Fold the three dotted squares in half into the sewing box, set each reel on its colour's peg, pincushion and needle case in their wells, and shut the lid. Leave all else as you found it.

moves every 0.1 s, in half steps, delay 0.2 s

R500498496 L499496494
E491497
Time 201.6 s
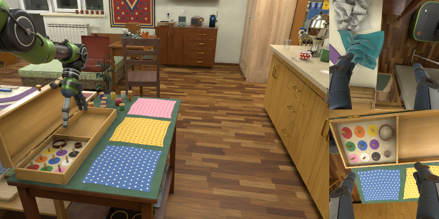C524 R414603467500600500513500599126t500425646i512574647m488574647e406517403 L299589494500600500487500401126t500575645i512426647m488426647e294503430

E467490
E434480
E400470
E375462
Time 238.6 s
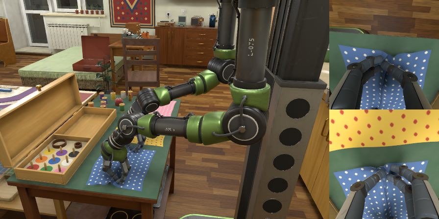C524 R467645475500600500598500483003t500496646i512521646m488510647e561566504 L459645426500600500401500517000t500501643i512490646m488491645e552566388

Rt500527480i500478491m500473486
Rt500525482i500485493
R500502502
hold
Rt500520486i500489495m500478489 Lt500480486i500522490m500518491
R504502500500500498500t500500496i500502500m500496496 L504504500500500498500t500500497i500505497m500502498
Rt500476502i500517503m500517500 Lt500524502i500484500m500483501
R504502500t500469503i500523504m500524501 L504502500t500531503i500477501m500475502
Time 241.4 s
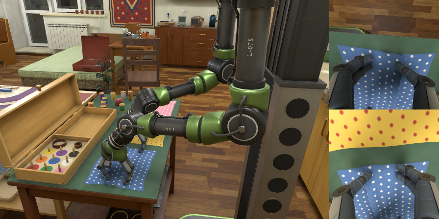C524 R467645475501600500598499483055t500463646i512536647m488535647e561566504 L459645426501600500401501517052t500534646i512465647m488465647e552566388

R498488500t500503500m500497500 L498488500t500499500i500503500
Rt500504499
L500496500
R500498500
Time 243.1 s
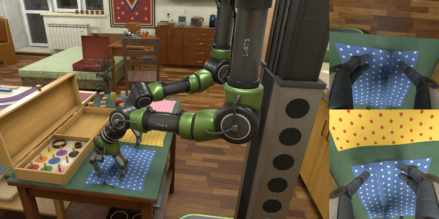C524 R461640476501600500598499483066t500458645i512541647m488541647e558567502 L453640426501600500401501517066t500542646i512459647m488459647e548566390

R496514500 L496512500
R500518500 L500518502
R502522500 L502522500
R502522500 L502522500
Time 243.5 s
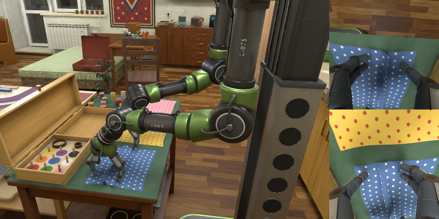C524 R459643476501600500598499482072t500455645i512544647m488544647e554567501 L451643427501600500401501517071t500545646i512457647m488457647e545567391

R502518500 L502520500
R500510500
R502506500
Lm500500499
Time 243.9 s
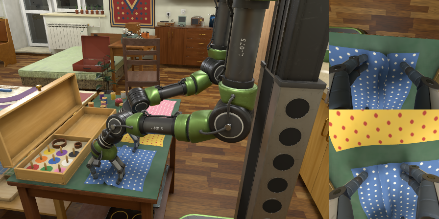C524 R459645476501600500598499483072t500455645i512544647m488544647e554566501 L450645427501600500401501517071t500544646i512456647m488456647e544566392

hold
Rt500500501
Rm500499500 Lt500502499
Rt500490501i500509500m500508500 Lt500511499i500491500m500492500
Rt500480500i500519500m500519500 Lt500522499i500481500m500484501
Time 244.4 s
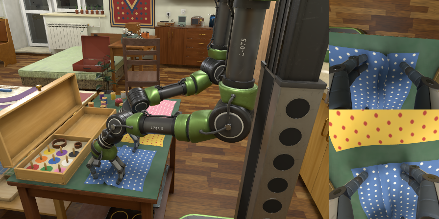C524 R458645476501600500598499483072t500455645i512544647m488545647e553566501 L450645427501600500401501517071t500544646i512456647m488456646e544567392

Rt500477499i500522499m500521499 Li500478499
Rt500478497i500520498m500519498 Li500477498m500490500
Rt500492498i500519497m500507498 L508508499t500501500i500478497
Rt500501500i500507499m500499500 Lt500497501i500481497
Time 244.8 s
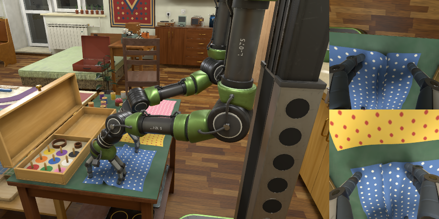C524 R458645476501600500598499483104t500437646i512554647m488562647e553567501 L450645427501600500402501517101t500564645i512448647m488442647e543567392

Rt500515503i500488501m500488502 Li500499500m500499500
Rt500529504i500473502m500479503 Lt500490502i500512503m500504501
Rt500540501i500465500m500470502 L506506499500500500500t500483502i500520503m500510501
Rt500531499i500472499m500476501 Lt500476502i500523503m500516502
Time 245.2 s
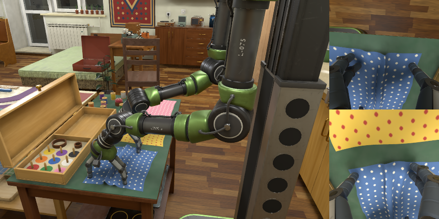C524 R458646476500600500598500483101t500440646i512558647m488559647e554567501 L450646427501600500401501517108t500563645i512433646m488442647e544567392

Rt500520497m500483499 Lt500481501i500516501m500514501
Rt500513496i500487498m500480497 Lt500489500i500511500m500510500
Rt500506498 Lt500495499
Rt500502500i500494500m500484499 Li500506499m500505499
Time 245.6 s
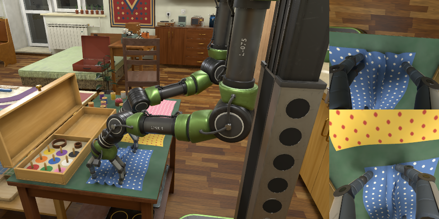C524 R459645475501600500598499483050t500469645i512529646m488544647e554567501 L450645427500600500401500517081t500547647i512449648m488450648e544567392

Lt500498500
Ri500499501 Lt500498500
Rt500498501
Rm500493500
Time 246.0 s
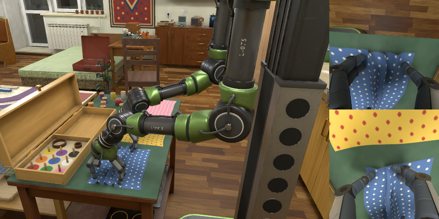C524 R459646476501600500598499483040t500472644i512524646m488536646e554567501 L450645427500600500401500517079t500548646i512451646m488453647e544567391

Rt500497501 Lt500499500i500503500m500502500
Rm500494500
Ri500500501 Li500502500
hold
R498502502 L502504498t500499500
R498496502 L502498498
R498488502 L502490498
R500480502 L502482500
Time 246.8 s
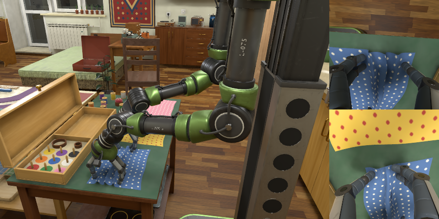C524 R459645476501600500598499483040t500471645i512524646m488533647e554567501 L450645427500600500401500517079t500548646i512451646m488453646e544567391

R502480500t500497500i500508500m500502500 L502480500t500504500i500498500m500496500
R504486500t500489500i500516500m500510500 L504484500t500512500i500489500m500487500
Rt500481500i500524500m500519500 Lt500513500i500487500m500486500
Rt500475500i500527499m500525500 Li500490500
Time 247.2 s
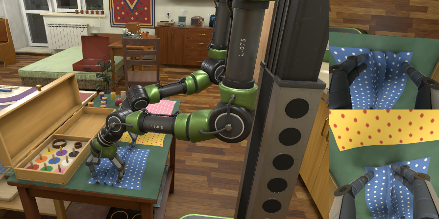C524 R458643476501600500598499482043t500468645i512527647m488530646e554567501 L450643427501600500401501517080t500549646i512452646m488453647e545567391

Rt500479500i500523499m500522500
hold
Rt500494500i500507500
R502498500
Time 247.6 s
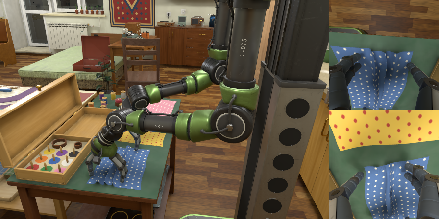C524 R459643476501600500598499482099t500441646i512558647m488558647e555567501 L451643427501600500401501517103t500560646i512440647m488440647e545567391

Rt500502500i500498500m500499500 Lt500498500i500502500m500501500
R506494499t500513501i500489501m500491501 L506496501t500490501i500508501m500507501
R510492499t500505500i500495500m500496500 L508492501t500495500i500505500m500505500
R512488499t500504500i500495500m500496500 L512486499t500496500i500504500m500505500
R514484498t500503499i500496499m500497499 L514484498t500497499i500504499m500504499
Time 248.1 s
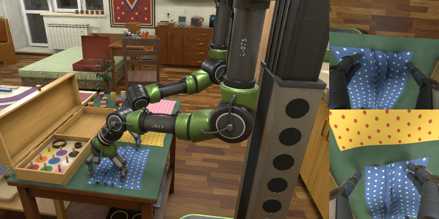C524 R459642476501600500598499482092t500446646i512555647m488555647e555567501 L451642427501600500401501517095t500556646i512444647m488443647e546567391

R518484498i500496500 L518484498i500504500m500504500
R518484498t500504500i500495500m500491500 L518486498t500496500i500505500m500505500
R520488498t500505500i500495500m500495500 L520488498t500495500i500506500m500505500
R520492498t500505500i500495500m500495500 L520492498t500495500i500510500m500511500
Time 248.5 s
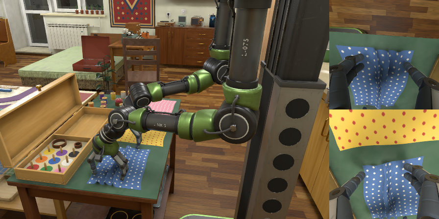C524 R461640475501600500598499482084t500450645i512550647m488551646e558567502 L453640426501600500401501517086t500552645i512449646m488448647e548566390

R522496497t500505500i500495500m500495500 L524496497t500495500i500505500m500505500
R526498497t500505500i500495500m500490500 L528498497500498500500t500490500i500505500m500510500
R528500495t500505500i500495500m500495500 L532500496t500495500i500505500m500505500
R532502494500498500500t500511500i500489500m500491500 L536500496500496500500t500490500i500511500m500511500
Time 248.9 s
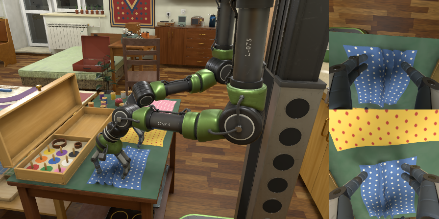C524 R464639475501600500598499483072t500455645i512544647m488544647e561566504 L456639426501600500401501517072t500546645i512457647m488457647e551566388

R535502494t500505500i500490500m500495500 L540502495500496500500t500494500i500505500m500504500
R535502492500496500500t500510500i500490500m500489500 L542502495500496500500t500499500i500501500m500501500
R537502491500496500500t500505500i500495500m500495500 L544502495500494500500t500495500i500505500m500505500
R535504492500496500500t500507500i500495500m500495500 L544502495t500489500i500511500m500510500
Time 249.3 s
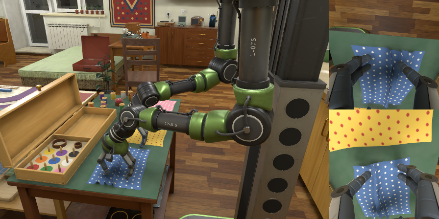C524 R469639474501600500599499483055t500463646i512534647m488536647e565566506 L462639425501600500401501515055t500537646i512464647m488465647e556565385

R535502492t500505500i500495500m500495500 L542504495500494500500t500491498i500507499m500507499
R533504492500498500500t500505500i500495500m500495500 L538504495t500499500i500501500m500502500
R530504494500498500500t500505500i500495500m500495500 L534504496500496500500t500495500i500505500m500505500
R524504495t500505500i500495500m500495500 L530504496500496500500t500497501i500504501
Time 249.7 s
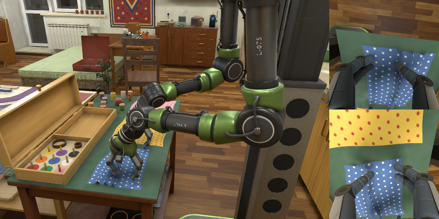C524 R475639473501600500599499485043t500470646i512529647m488530647e567566507 L468639424501600500401501513041t500529645i512471647m488471647e560564383

R518504496500498500500t500503499i500498499m500498499 L524504497t500496500i500505500
R512504497t500512496i500491497m500490497 L516506498i500502500m500501500
R508506497t500502500i500499500m500499500 L508506499t500491497i500507498m500507498
R504510500t500509498i500493499m500493499 L504508500t500499500i500502500m500502500
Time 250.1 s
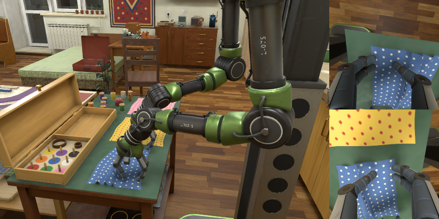C524 R479640472501600500599500486031t500476645i512524646m488524646e570565509 L474640424501600500400501510033t500526645i512475647m488476647e564563380

R504512500t500496502i500502502m500502502 L504510500t500494499i500505499m500505499
R502512500m500501501 L502512500t500502502i500500501m500499501
R502510500i500503501 L502512500t500501501
R502508500 L502508500
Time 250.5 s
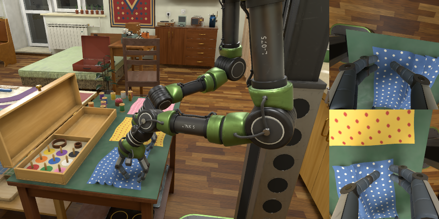C524 R480642472501600500599499487020t500482644i512519646m488519646e570565510 L474641423501600500400501510026t500522645i512478646m488479646e564563380

Rm500501500
hold
hold
R498502502 L500504500
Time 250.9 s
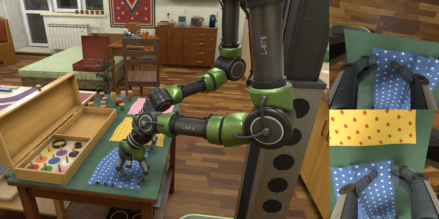C524 R480643472501600500599499487027t500477645i512522647m488522647e570565509 L475643423501600500400501510027t500523645i512478647m488478647e563563380

R496506502 L500508500
R494510503 L498510500
R492512503 L496512500
R492512503 L496512500
R494510503 L498510500
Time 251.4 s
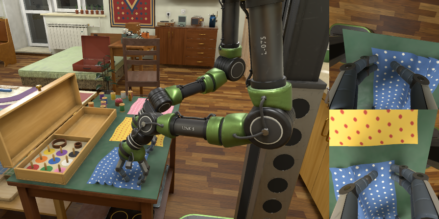C524 R479644472501600500599499487027t500477645i512522647m488522647e569565509 L474644423501600500400501510027t500523645i512478647m488478647e563563380

R498508502 L500508500
hold
Rt500498500
Rm500499500 Lt500502501
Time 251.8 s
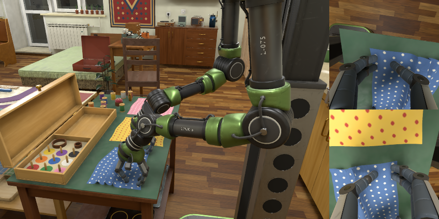C524 R478645472500600500599500487027t500478645i512522647m488523647e568565508 L474645423500600500400501510027t500522645i512477647m488478647e562564381

Rt500498501
Rt500498501i500499500
Rt500503501i500495500m500495500 Lt500496500i500506500m500505500
Rt500504500 Li500505500
Lt500495500i500506500
Rt500505500i500495500m500495500 Lt500495500i500501500m500506500
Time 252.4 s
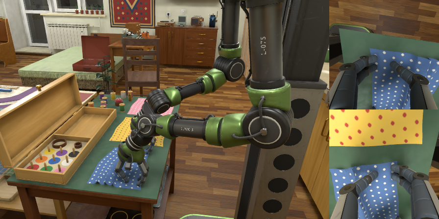C524 R478645472500600500599500487025t500479646i512520647m488521647e568566508 L474645424500600500400500510025t500521646i512477647m488479647e562564381

Rt500501500i500495500m500499500 Lt500495500m500506500
Ri500495500 Lt500500499m500506500
Rt500499500i500495500 Li500502499m500506499
Ri500495500 Lm500506499
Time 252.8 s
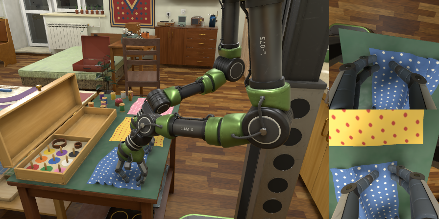C524 R478645472500600500599500487021t500480646i512515647m488522647e568566508 L473645424500600500400500510022t500519646i512476647m488484647e562564381

Ri500495500 Lt500499500m500501500
Ri500494500 Lt500487495i500510497m500510496
Rt500507498i500494498m500495499 Lt500476489i500519493m500518492
Rt500520492i500485493m500485495 Lt500471484i500525490m500525488
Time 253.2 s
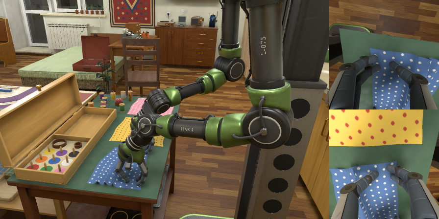C524 R478645472500600500599500487021t500479646i512513647m488521647e568566508 L474645424501600500401501510018t500517644i512479646m488486646e562564381

Rt500530485i500477488m500477490 Lt500479488i500519492m500519491
Rt500526485i500477488m500477490 Lt500512508i500492505m500494505
Rt500491506i500505504m500505504 Lt500512509i500494506m500495505
Rt500490508i500504505m500506506 Lt500510508m500497504
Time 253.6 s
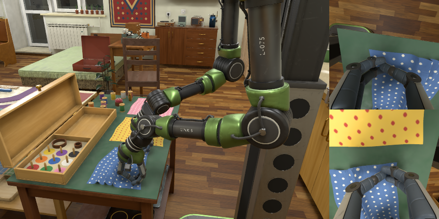C524 R478646472501600500599499487000t500498638i512501642m488506641e568566508 L474646424501600500400501510000t500499636i512495641m488498641e562564381

Rm500504505 Lt500503504i500499503m500499503
Rt500498503i500500502m500500502 Lt500500502i500501502m500501502
R500500500t500501502i500498502m500498502 L500500500t500498501i500502501m500502501
R500502500i500498501m500498501 Lt500497501i500503501m500503501
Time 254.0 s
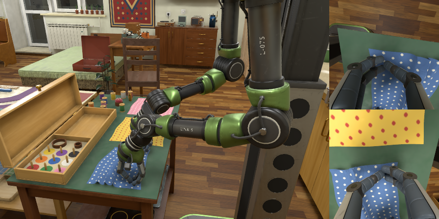C524 R478646472500600500599500487000t500492644i512503645m488507645e568566508 L473646424500600500400500510000t500507644i512492646m488497646e562564381

Rt500503501m500497501 Li500504500
Rt500504500i500498500m500495500 Lt500495500i500505500
Rt500505500m500494500 L502504500t500495500i500505500
Rt500504499i500497499m500496499 L502506500t500496498i500502499m500504498
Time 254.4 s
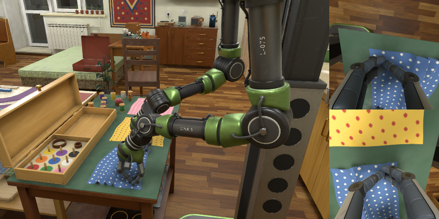C524 R478645472500600500599500487000t500493646i512502647m488506647e568566508 L473645424500600500400500510000t500506646i512495647m488497648e562564381

R500510500t500515492i500487494m500487494 L502508500t500483491i500512494m500514493
R502510500t500526483i500478487m500478487 L504510500t500473482i500521488m500523487
R504510500t500530479i500474484m500474485 L506508499t500469478i500524486m500527484
R508508499 L508508499i500523486
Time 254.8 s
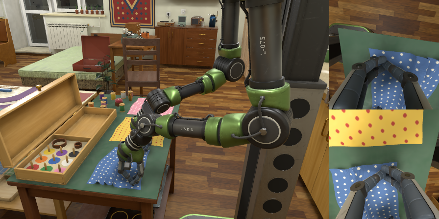C524 R478645472501600500599499487000t500498644i512501647m488502646e568566508 L474645424500600500400500510000t500502645i512498646m488499647e562564381

R514506498t500524483 L512506499t500475482i500521487m500523485
R522504497i500479488m500482489 L516502498t500479485i500518489m500519488
R530502498t500521485i500482489 L522500497t500483488m500514491
R536500496t500517487 L526498497i500514491m500514491
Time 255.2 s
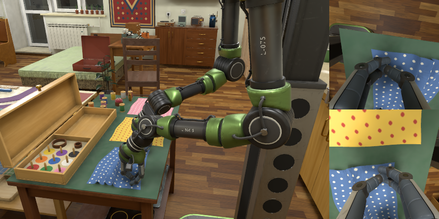C524 R480646472501600500599499487000t500506640i512492642m488495642e569565509 L475646423501600500400501510000t500492639i512505642m488509642e563564380

R538500495 L528498497
R538500495 L528498497
R534500496 L526500497
R530500496 L524500497
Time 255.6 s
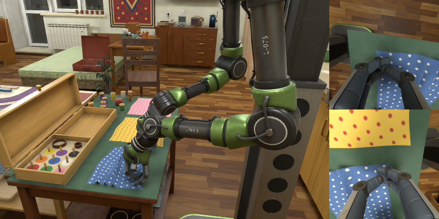C524 R485646471501600501599500487000t500506640i512492642m488495642e572565511 L479646423501600500400501510000t500492639i512505642m488508642e565563378

R524500497 L520500498
R518500498 L514500498t500513506i500491505m500488505
L508500499i500490505
Lt500496498i500504499m500504499
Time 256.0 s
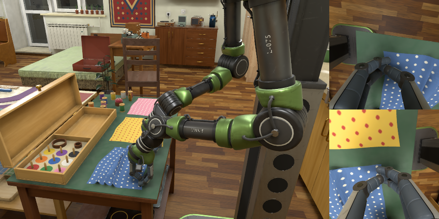C524 R490646471500600500599500487000t500506640i512492642m488495642e575564515 L483646422501600500400501510000t500494640i512504643m488507643e567562375

Lt500487492i500510495m500511494
Lt500480485i500516490m500517489
Lt500481486
hold
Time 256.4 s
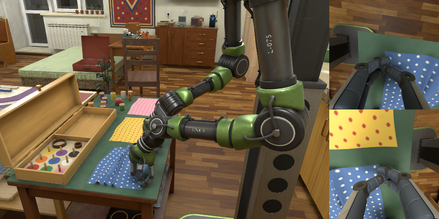C524 R491647471501600500599499487000t500506640i512492642m488495642e575564515 L483646422501600500400501510000t500493639i512505643m488508642e568561375

hold
hold
L500500500
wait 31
R502492500m500486491 L500490500t500483488i500514491m500514491
R502484500t500511493i500492495m500491495 L500482500t500490493i500509495m500508495
R502478500t500493502i500509502m500507502 L500478500t500508502i500493501m500491502
R500478500t500488505i500514504m500511504 L502480500t500513506i500490504m500487505
